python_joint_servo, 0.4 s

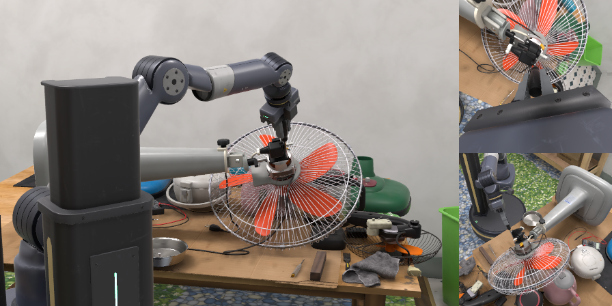R joints 85 51 34 23 64 79, 205 -707 355, 40 -48 -78, 9 -83 56, 21. Torso joints 321. Camera -1120 416 683, 79 -57 -22, -58 -82 1
arm.servo_j([1.476, 0.889, 0.587, 0.398, 1.112, 1.371])
arm.gripper.move(0.021)
torso.move(0.321)

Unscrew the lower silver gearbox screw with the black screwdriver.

arm.servo_j([1.476, 0.892, 0.579, 0.400, 1.122, 2.336])
arm.gripper.move(0.000)
